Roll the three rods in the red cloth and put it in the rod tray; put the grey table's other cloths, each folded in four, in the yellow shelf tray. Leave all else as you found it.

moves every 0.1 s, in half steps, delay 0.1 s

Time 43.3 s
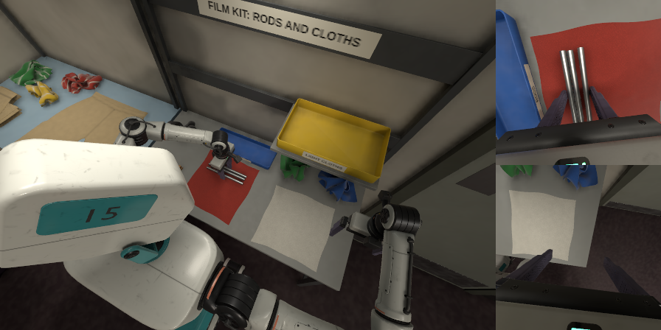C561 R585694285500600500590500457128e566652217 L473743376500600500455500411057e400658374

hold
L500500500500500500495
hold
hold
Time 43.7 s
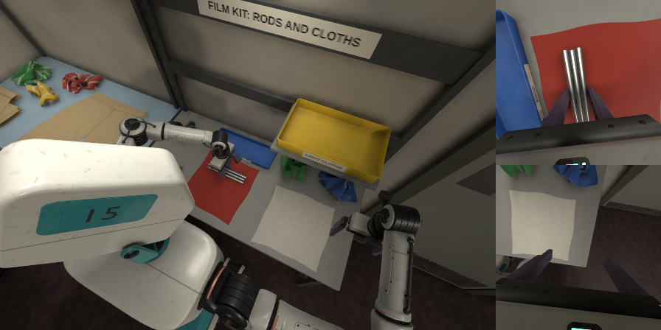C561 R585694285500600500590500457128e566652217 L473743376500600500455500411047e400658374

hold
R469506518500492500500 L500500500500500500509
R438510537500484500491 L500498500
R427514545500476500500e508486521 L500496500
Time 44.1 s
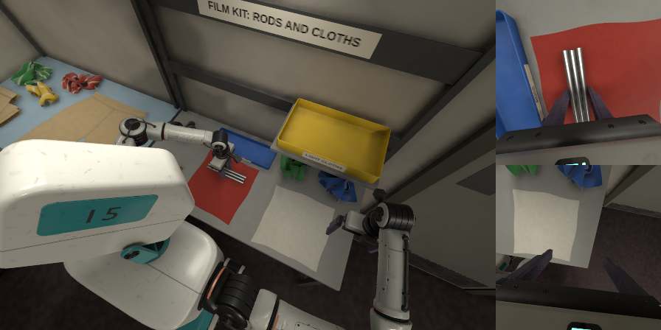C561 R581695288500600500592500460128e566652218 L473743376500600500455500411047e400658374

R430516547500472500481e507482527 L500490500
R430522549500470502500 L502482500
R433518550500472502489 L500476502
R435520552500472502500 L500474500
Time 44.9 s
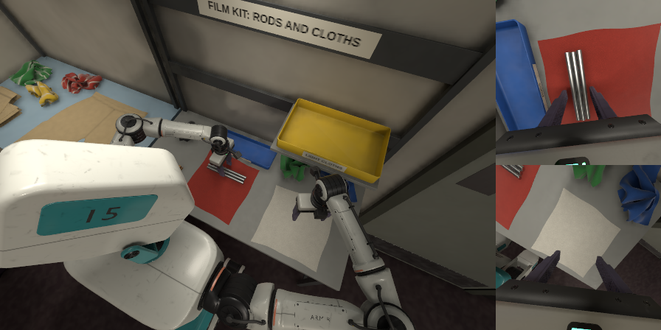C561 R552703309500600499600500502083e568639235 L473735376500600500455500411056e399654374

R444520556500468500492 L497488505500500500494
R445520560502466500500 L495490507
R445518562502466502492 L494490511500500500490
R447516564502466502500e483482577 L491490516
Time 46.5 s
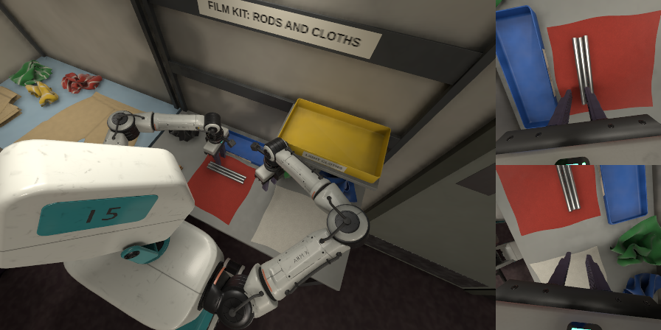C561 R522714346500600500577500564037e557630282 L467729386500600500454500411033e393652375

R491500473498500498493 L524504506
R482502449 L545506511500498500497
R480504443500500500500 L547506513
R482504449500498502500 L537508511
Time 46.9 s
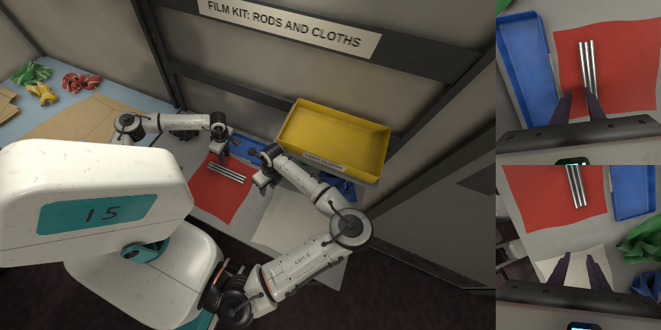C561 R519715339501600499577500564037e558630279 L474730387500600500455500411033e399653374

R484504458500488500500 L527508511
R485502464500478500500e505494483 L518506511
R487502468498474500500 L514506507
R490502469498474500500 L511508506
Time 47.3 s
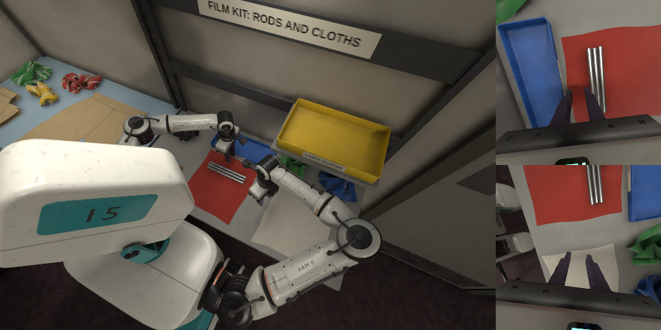C561 R515715330500600500569500572037e560629274 L479731389500600500455500411030e406654372

R490504471498474500500 L511508506
R491504475500472500500 L509508504
R492502479500472500500 L505510503
R492502479500476500500 L503512504
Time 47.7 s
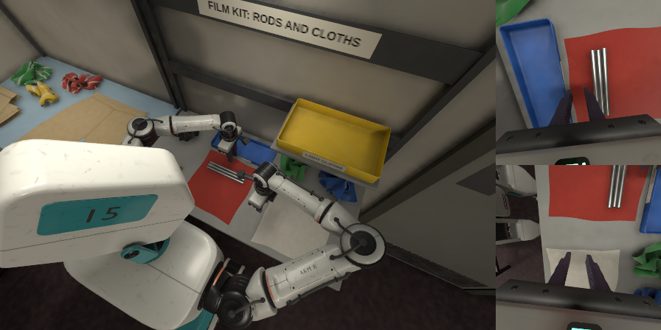C561 R513716324501600500553500585037e562630271 L481733390500600500455500411030e409655372

R492504481500486500500 L502514502
R491506484498494502500 L502518500
R491508485 L500524500
R493508485500500500500 L500530500
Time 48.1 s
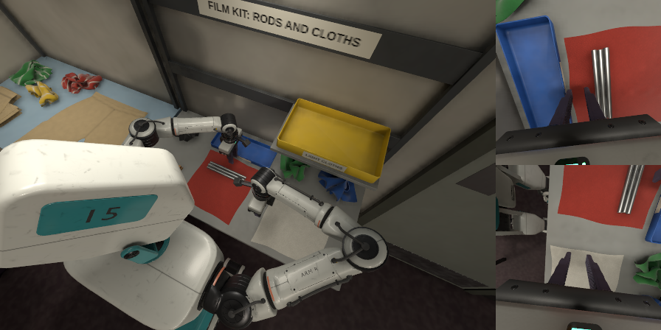C561 R511717320500600499545501590037e563631269 L481737391500600500455500411030e409657371

R495508487 L500532500
R496508491 L500530500
R497506495 L500520500
hold
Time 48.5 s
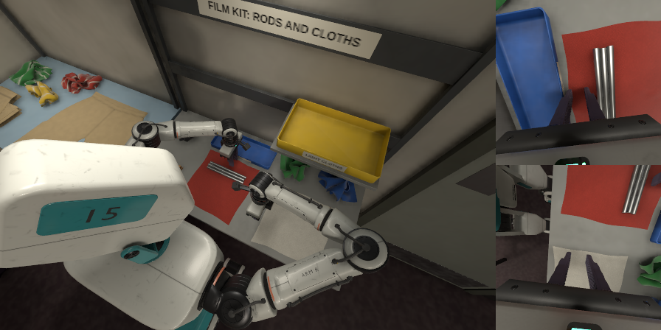C561 R510719318500600499545500589037e563632269 L481743390500600500455500411030e410661371

hold
hold
L500502500
L500506500
L498508500
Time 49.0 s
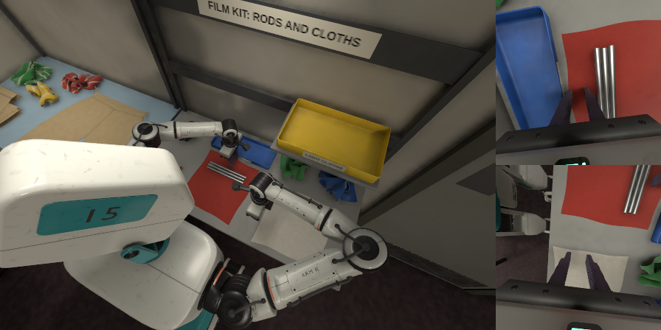C561 R510719318500600499545500589037e563632269 L481744391500600500455500411030e410661371

L498510500
L500512500
hold
L498512500498500500495
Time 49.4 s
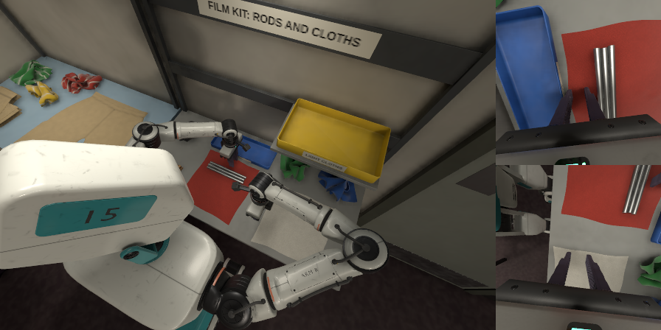C561 R510719317500600500545500589037e563632269 L482744391500600500455500411030e410661371

L498510498
L497510496500500500490
L497510495
L495510495500500500496
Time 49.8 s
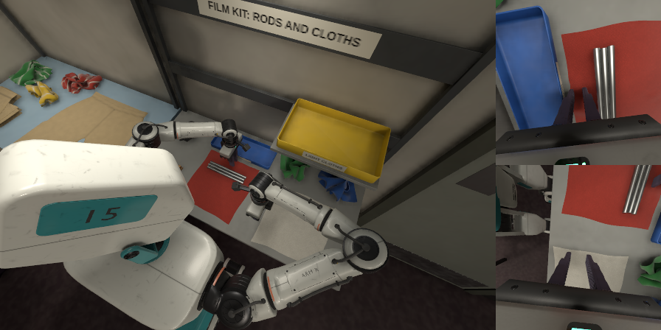C561 R510719317500600499545500589037e563632269 L481744390501600500455501411020e410661371

L495510493
L495510495498500502494
L495508495
L496508493498500500494
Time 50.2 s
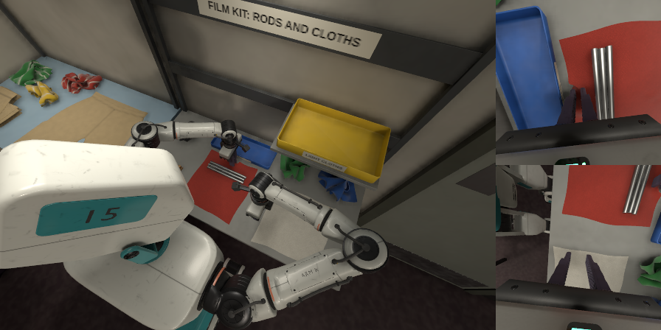C561 R510719317500600499545500589037e563632269 L481744390500600500455500411012e409661371

L494510491500500500494
hold
L497508495
hold
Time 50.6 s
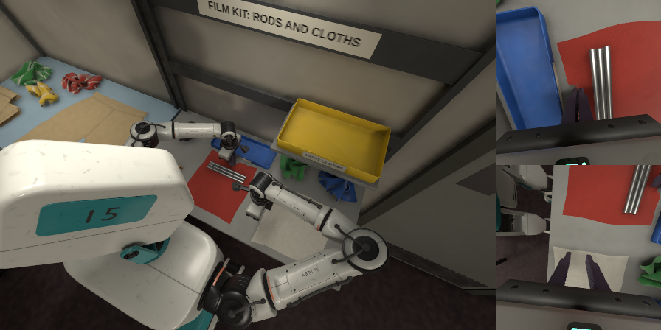C561 R510719317500600500545500589037e563632269 L481744389501600501455501410003e408661372

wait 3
L497494496505500497500
L495488493515500493500
L495482493518500490495
L496480489518500490500
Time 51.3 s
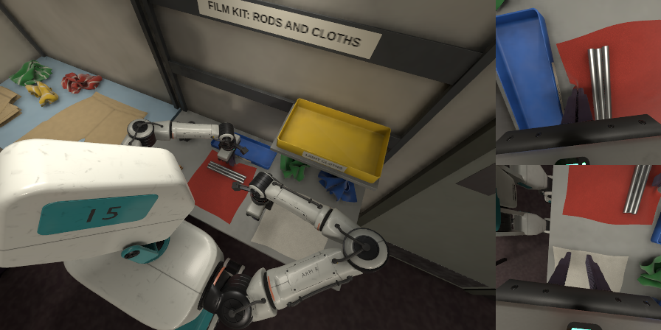C561 R510719318500600499545500589037e563632269 L480743388503600506456507411002e405659373

L496480491518500490500
L496484489519500492500
L494486489519500492500
L494488489519500492500
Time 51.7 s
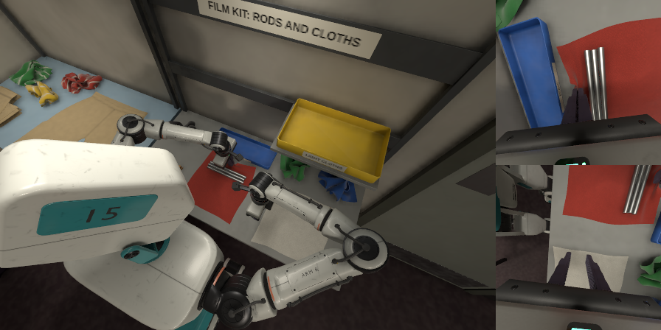C561 R510719318500600499545500589037e563632269 L479738386510597521457523413002e399655374

L494488489518500490500
L493492487518500490500
L493496485519500492500
L493498485519500492500
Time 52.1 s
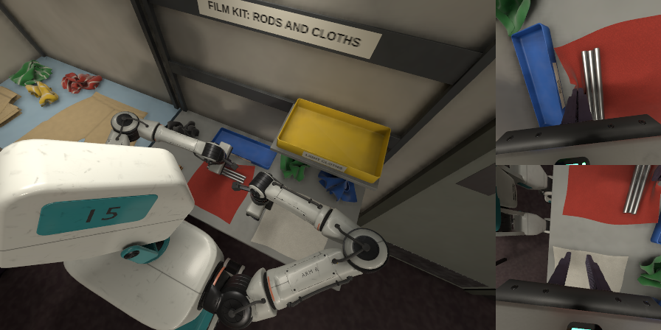C561 R510719318500600499545500589037e563632269 L478736383517592535459539417002e395652375

L493500485518500490500
L491500484518500490500
L491500484519500492500
L493500483519500492500
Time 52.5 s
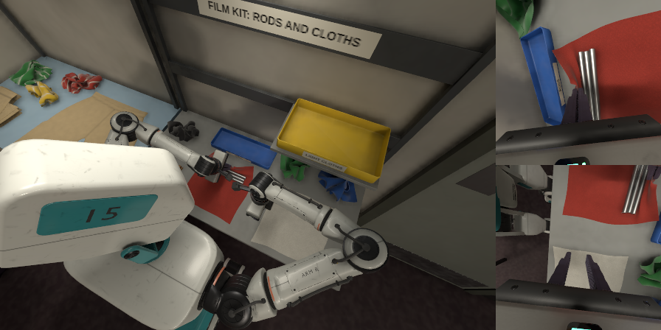C561 R510719318500600499545500589037e563632269 L476736380524585547462553424002e394653375

L491502484519500492500
L493502483516500491500
L493504485517500493500
L493506485517500493500
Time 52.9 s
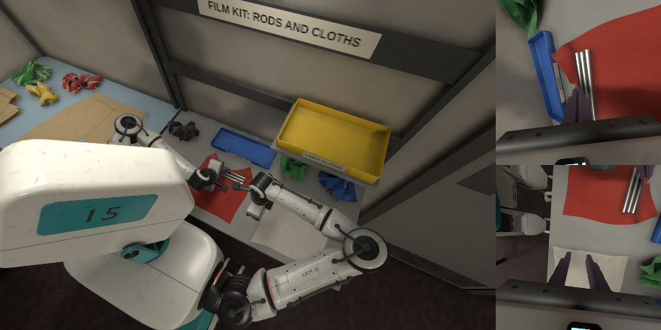C561 R510719318500600499545500589037e563632269 L474736376529576558466565432002e396656375

L493506485517500493500
L493506485515500493500e522516496
L494504491509500494500
L497500496
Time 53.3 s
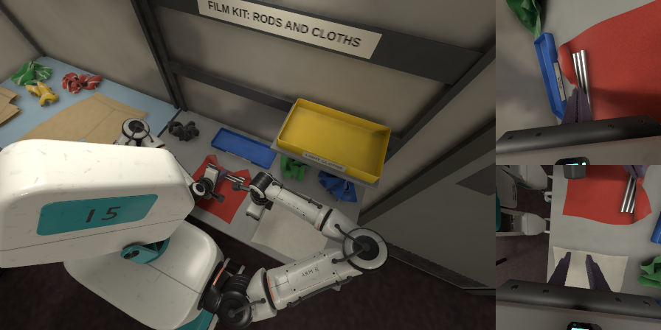C561 R510719318500600499545500589037e563632269 L472737373533566567470575441002e400660374

hold
hold
hold
hold
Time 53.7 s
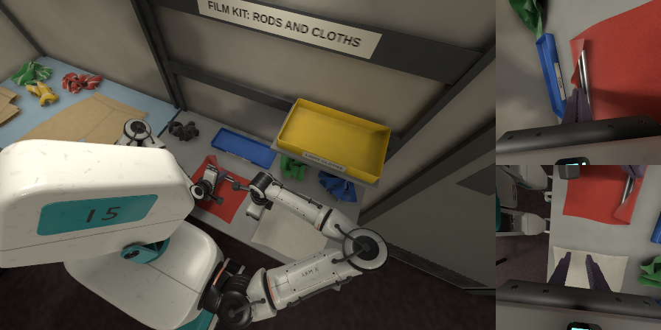C561 R510719318500600499545500589037e563632269 L472737372534565568471576442002e400661374

hold
hold
hold
hold
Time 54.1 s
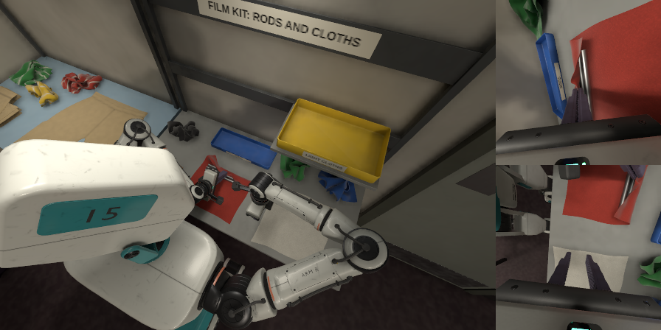C561 R510719318500600499545500589037e563632269 L472737372534565568471576442002e400661374

hold
hold
hold
L496494493
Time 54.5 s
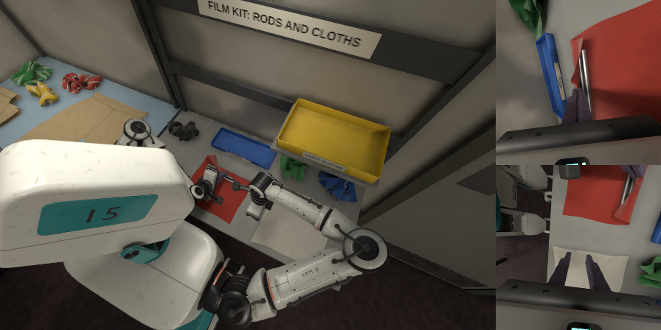C561 R510719318500600499545500589037e563632269 L472737372534565568471576442002e400661374

L493488487
L493488485
L493492485500498502500
L493496483498498502500
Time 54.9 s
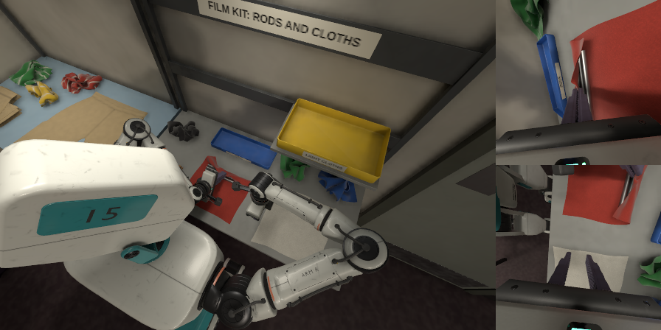C561 R510719318500600499545500589037e563632269 L471735370534565568471576442002e401660374

L493500483
L492504481498500500500
L493506483498500500500
L494506491
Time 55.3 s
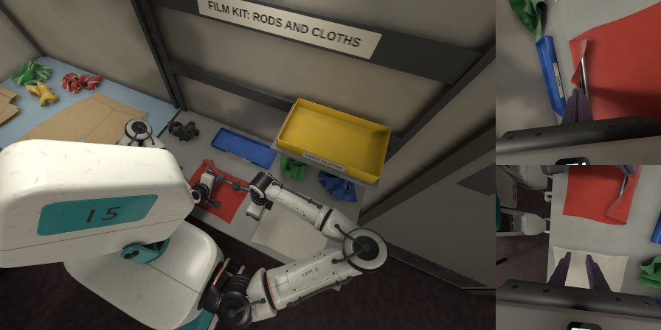C561 R510719318500600499545500589037e563632269 L469735366533566567470575441002e402661373

L497502496
hold
hold
hold
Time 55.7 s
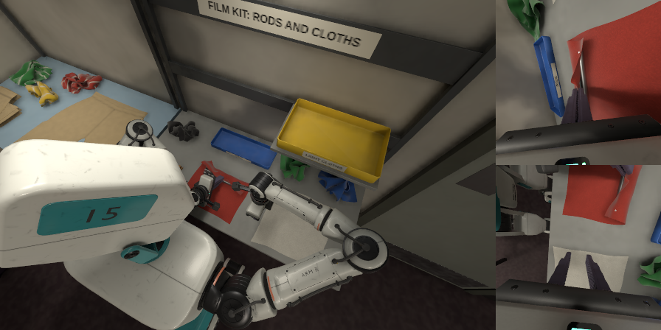C561 R510719318500600499545500589037e563632269 L468736365533567567470574440002e402662373

hold
hold
hold
L500500500500500500510
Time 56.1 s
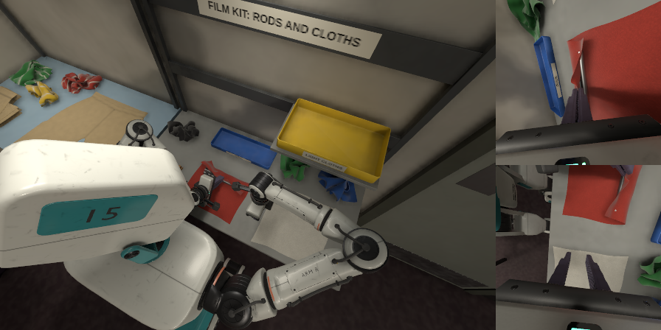C561 R510719318500600499545500589037e563632269 L469736365533567567470574440002e402662373

L500502500500500500509
hold
L500500498
hold
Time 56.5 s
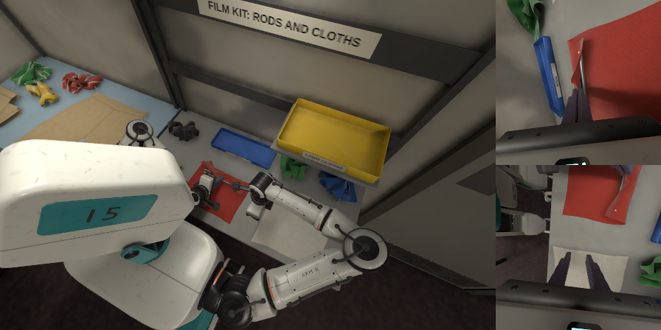C561 R510719318500600499545500589037e563632269 L469736365533567567470574440007e402662373

hold
L500500500500500500511
L500500498
L497500495498500500500
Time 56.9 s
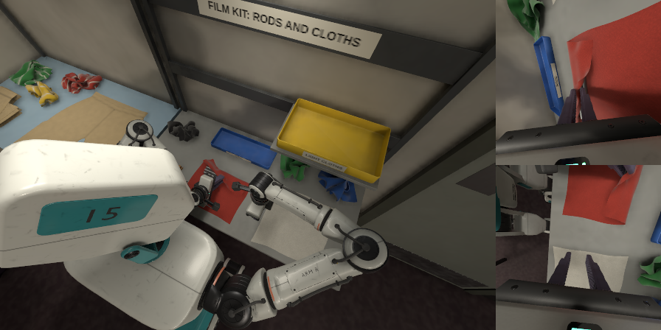C561 R510719318500600499545500589037e563632269 L469736365533567567470574440011e402662373

L494498489495502503500
L493496483493502504500
L492494481491500504500
L489488484487500507504
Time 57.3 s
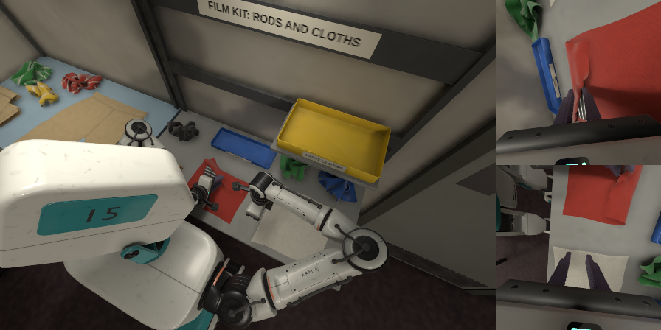C561 R510719318500600499545500589037e563632269 L467735362532570564469572438022e401661373

L484478489482500510500
L481468496478500511504
L478464500476500513500
L475466507474500513500
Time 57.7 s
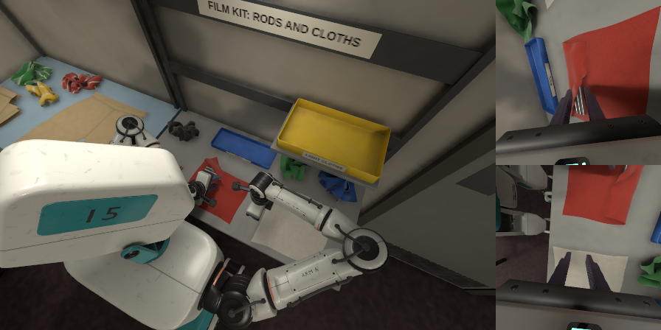C561 R510719318500600499545500589037e563632269 L464731360527579554464561429030e395656375

L474476515472500514500
L472484524471500516500
L470486533471500516500
L469488539470500514500e446486494
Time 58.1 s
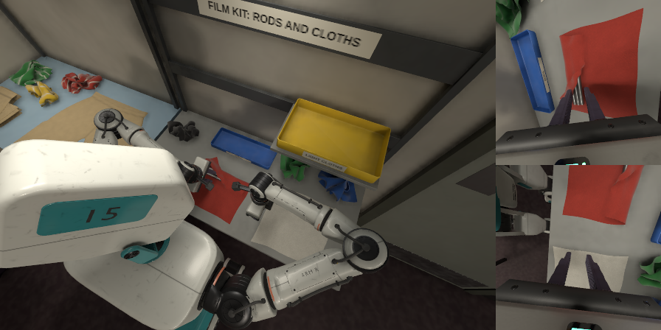C561 R510719318500600499545500589037e563632269 L458725363518591537459541419030e382649375

L466492545468500514500e452488493
L471496540476500511500e471500496
L485498519e489502498
hold
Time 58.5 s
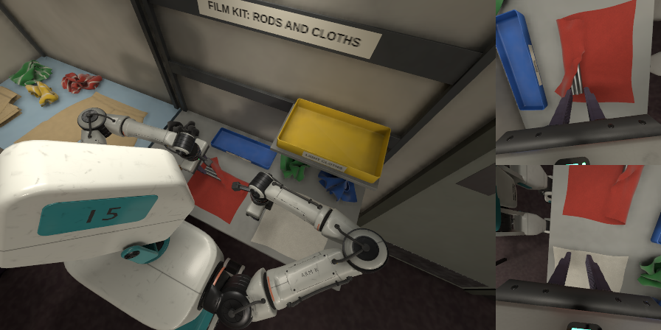C561 R510719318500600499545500589037e563632269 L452723372509598516456518412030e372647374

hold
hold
L507512537495500503500
L516524570489500506500
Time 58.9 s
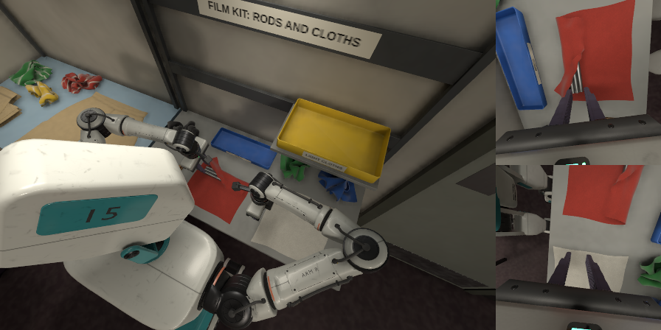C561 R510719318500600499545500589037e563632269 L451723372508598515456517412030e372647374

L519528576487498509500
R500500500 L517526564487500507497
L514526550487500507497
L510528539489500506497
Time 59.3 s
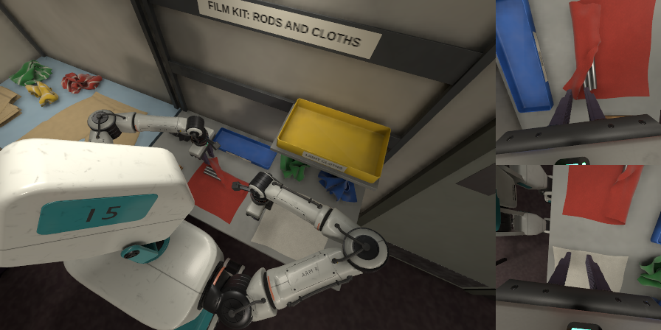C561 R510719318500600499545500589037e563632269 L455728387503600506455506411030e379651375

L507528527495500503500
L504528520
L503528514
L502528508
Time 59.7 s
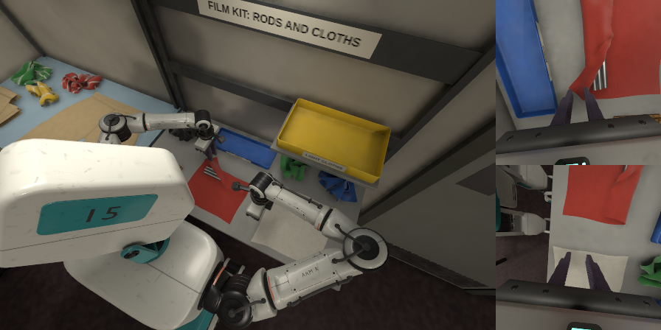C561 R510719318500600499545500589037e563632269 L456734394500600500455500411027e385655375

L501528504
L500526502
L500524500
L500522500
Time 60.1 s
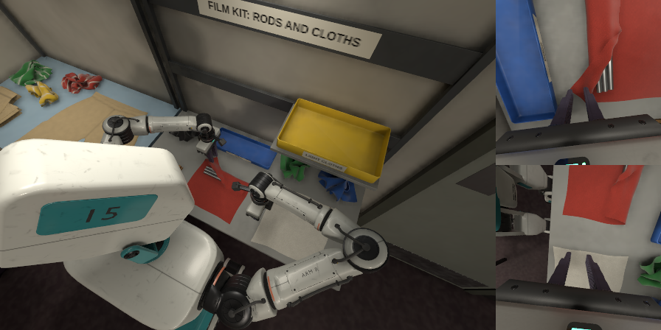C561 R510719317500600499545500589037e563632269 L457740395500600500455500411027e386658375

L500514500
hold
hold
hold
L500502500
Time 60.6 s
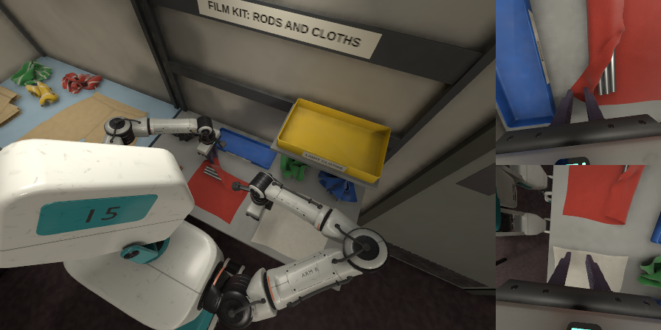C561 R510719317500600499545500589037e563632269 L457743395500600500455500411027e386660375

L500504500
L500506500
L500506500
L500508498
hold
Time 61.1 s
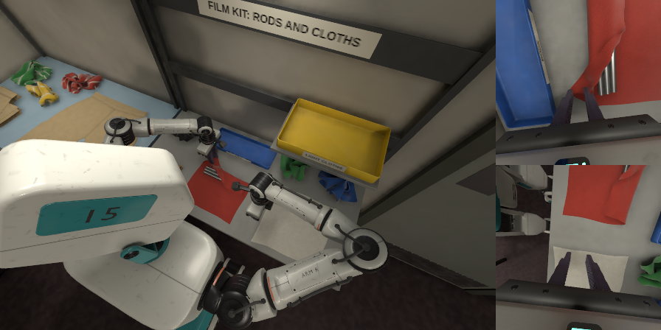C561 R510719317500600500545500589037e563632269 L457744395500600500455500411027e386660375

L500508498500500500496
hold
L498508498500500500490
L497508496
L498508498500500500495
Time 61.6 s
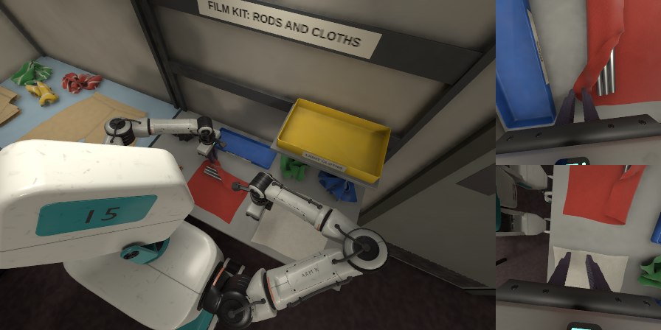C561 R510719317500600499545500589037e563632269 L457744394500600500455500411017e386660375

L497508496
L498508498500500500494
L497508496500500500494
hold
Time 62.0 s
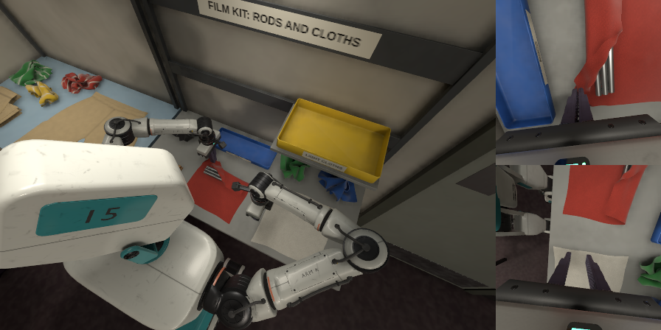C561 R510719317500600499545500589037e563632269 L456744394500600500455500411003e386660375

L498508498500500500495
hold
hold
hold
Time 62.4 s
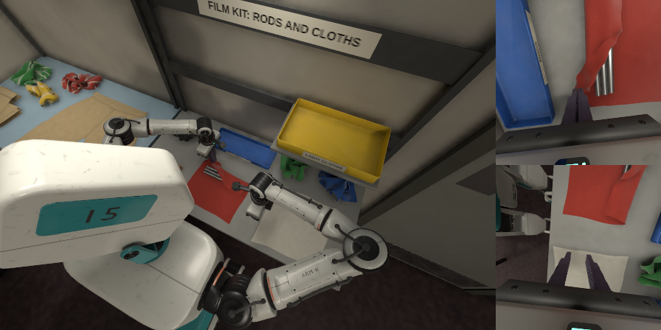C561 R510719317500600499545500589037e563632269 L456744394500600501455501411002e385660375

hold
L496492499507500496500
L491482498517500493500
L491476498520500490500
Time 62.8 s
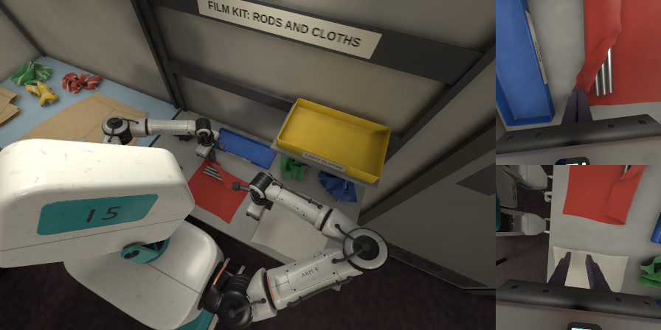C561 R510719318500600499545500589037e563632269 L456743393502600505455505411002e384659375

L491476494518500490500
L490476492516500491500
L488478490517500493500
L485480489517500493500
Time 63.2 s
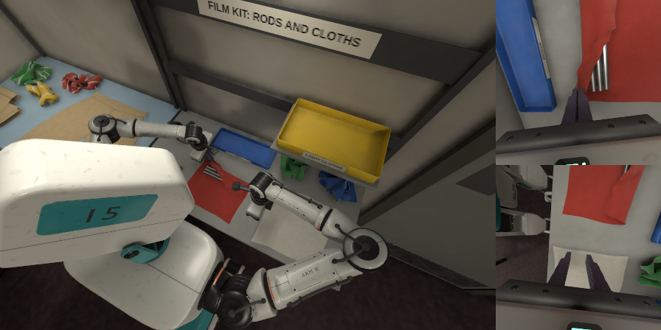C561 R510719318500600499545500589037e563632269 L453737392509598519456521413002e375656375

L483482487515500493500
L483486487515500493500
L483492485515500493500
L482496483517500493500
